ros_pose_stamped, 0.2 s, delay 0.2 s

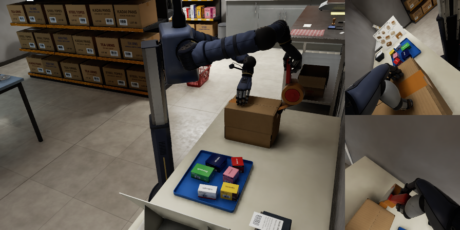R 580 -156 1205, -17 12 -98, 79 -57 -21, 18, tips 17 33 124, 23 65 126, 7 66 125, -10 43 56, -22 41 51. L 377 -25 993, 0 -1 -100, 55 83 -1, 69, tips 15 -5 124, 20 -89 125, 4 -89 125, -13 -90 122, -28 -91 108. Base. Camera -113 -1493 1786, 5 87 -49, 99 -10 -9
right_pose: {position: {x: 0.5801, y: -0.1556, z: 1.2046}, orientation: {x: -0.885, y: -0.453, z: 0.048, w: 0.094}}
right_gripper: {position: 0.0177}
right_thumb: {thumb_x: 0.0167, thumb_y: 0.0328, thumb_z: 0.1239}
right_index: {index_x: 0.0228, index_y: 0.0653, index_z: 0.1257}
right_middle: {middle_x: 0.0073, middle_y: 0.0656, middle_z: 0.1249}
right_ring: {ring_x: -0.0100, ring_y: 0.0434, ring_z: 0.0557}
right_little: {little_x: -0.0218, little_y: 0.0414, little_z: 0.0511}
left_pose: {position: {x: 0.3769, y: -0.0252, z: 0.9927}, orientation: {x: 0.289, y: 0.957, z: -0.004, w: 0.002}}
left_gripper: {position: 0.0692}
left_thumb: {thumb_x: 0.0154, thumb_y: -0.0051, thumb_z: 0.1244}
left_index: {index_x: 0.0203, index_y: -0.0895, index_z: 0.1253}
left_middle: {middle_x: 0.0039, middle_y: -0.0891, middle_z: 0.1253}
left_ring: {ring_x: -0.0126, ring_y: -0.0899, ring_z: 0.1216}
left_little: {little_x: -0.0278, little_y: -0.0913, little_z: 0.1085}
base: {forward: 0.0000, left: 0.0000, turn_left: 0.000}

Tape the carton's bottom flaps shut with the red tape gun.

right_pose: {position: {x: 0.5571, y: -0.1377, z: 1.2241}, orientation: {x: -0.887, y: -0.457, z: 0.032, w: 0.060}}
right_gripper: {position: 0.0023}
right_thumb: {thumb_x: 0.0186, thumb_y: 0.0606, thumb_z: 0.1120}
right_index: {index_x: 0.0204, index_y: 0.0429, index_z: 0.1174}
right_middle: {middle_x: 0.0057, middle_y: 0.0473, middle_z: 0.1168}
right_ring: {ring_x: -0.0102, ring_y: 0.0436, ring_z: 0.0555}
right_little: {little_x: -0.0213, little_y: 0.0413, little_z: 0.0512}
left_pose: {position: {x: 0.3775, y: -0.0232, z: 0.9853}, orientation: {x: 0.289, y: 0.957, z: -0.001, w: 0.001}}
left_gripper: {position: 0.0720}
left_thumb: {thumb_x: 0.0136, thumb_y: -0.0050, thumb_z: 0.1244}
left_index: {index_x: 0.0213, index_y: -0.0895, index_z: 0.1253}
left_middle: {middle_x: 0.0030, middle_y: -0.0945, middle_z: 0.1268}
left_ring: {ring_x: -0.0126, ring_y: -0.0901, ring_z: 0.1216}
left_little: {little_x: -0.0279, little_y: -0.0913, little_z: 0.1089}
